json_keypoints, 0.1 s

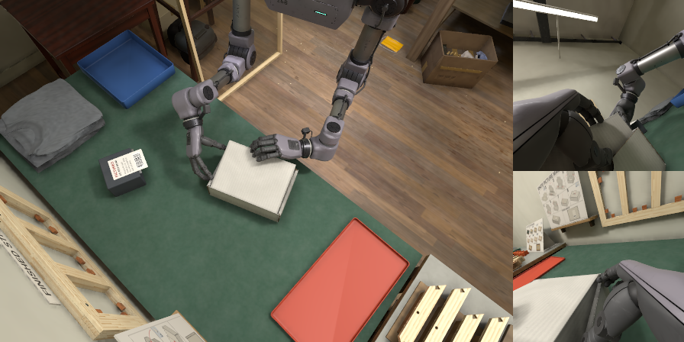R 525 -96 86, 2 77 -63, 100 -8 -6, 96, tips 15 -14 122, 26 103 125, 5 106 125, -16 106 122, -39 99 105. L 445 16 116, 44 -75 -49, -25 43 -87, 43, tips 14 -17 124, 23 -75 125, 5 -76 126, -13 -75 122, -34 -75 110. Base. Camera 935 187 1047, -41 -14 -90, -39 92 3
{"right": {"points": [522.4, -189.0, 162.0, 467.5, -91.7, 89.4, 582.9, -100.8, 82.5], "thumb": [15.2, -13.9, 122.4], "index": [25.7, 103.0, 125.0], "middle": [5.0, 106.4, 125.3], "ring": [-16.1, 106.3, 121.8], "little": [-39.1, 99.3, 104.6]}, "left": {"points": [392.5, 106.5, 175.4, 437.2, 29.8, 88.7, 452.8, 2.7, 143.7], "thumb": [14.5, -17.1, 124.3], "index": [23.0, -74.5, 125.4], "middle": [5.0, -76.0, 125.7], "ring": [-13.3, -74.9, 121.7], "little": [-33.9, -75.1, 109.5]}, "base": [0.0, 0.0, 0.000]}

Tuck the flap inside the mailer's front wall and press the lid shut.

{"right": {"points": [520.1, -189.9, 156.4, 468.8, -94.1, 82.7, 574.8, -101.9, 75.8], "thumb": [4.8, -3.2, 124.3], "index": [24.9, 92.0, 127.5], "middle": [5.0, 105.7, 125.3], "ring": [-15.7, 106.3, 121.8], "little": [-39.8, 101.1, 103.6]}, "left": {"points": [393.1, 108.0, 174.0, 436.6, 30.9, 87.9, 452.6, 5.9, 137.9], "thumb": [12.5, -19.1, 124.4], "index": [23.1, -74.4, 125.5], "middle": [5.0, -70.2, 124.2], "ring": [-13.0, -74.3, 121.7], "little": [-33.6, -75.3, 109.5]}, "base": [-0.1, -0.1, 0.000]}
